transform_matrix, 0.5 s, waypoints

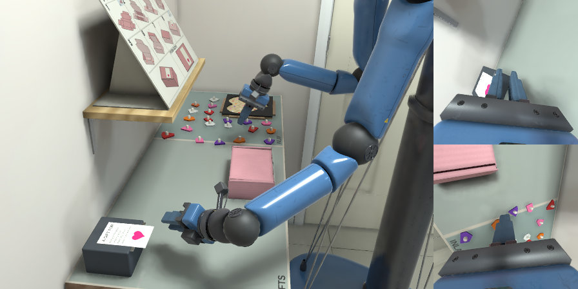R 431 -209 118, 42 -1 -91, 91 -2 42, 0. L 595 328 88, 75 -53 -39, -55 -18 -82, 18. Base. Camera 443 1093 704, 5 -88 -47, -100 -6 1
right matrix: 0.023 0.908 0.419 0.431 1.000 -0.022 -0.008 -0.209 0.002 0.419 -0.908 0.118; gripper: 0.000
left matrix: -0.365 -0.549 0.752 0.595 -0.827 -0.179 -0.532 0.328 0.427 -0.816 -0.389 0.088; gripper: 0.018
base: 0.000 0.000 0.000

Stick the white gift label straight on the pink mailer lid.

right matrix: 0.024 0.908 0.418 0.431 1.000 -0.022 -0.009 -0.209 0.001 0.418 -0.908 0.118
left matrix: -0.078 -0.210 0.975 0.613 -0.997 0.012 -0.077 0.378 0.005 -0.978 -0.211 0.079
